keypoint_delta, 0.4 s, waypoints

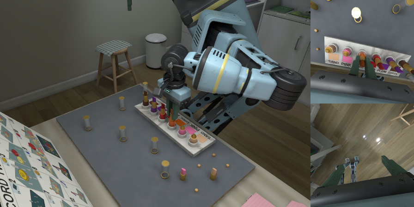R -145 369 1461, 0 100 0, -6 0 100, 110. L 62 523 656, 0 100 1, -62 0 78, 16. Base. Camera 614, 0 59 81, 100 0 0

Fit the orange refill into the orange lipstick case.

R500500500 L500508500491500512510500488 B500500500
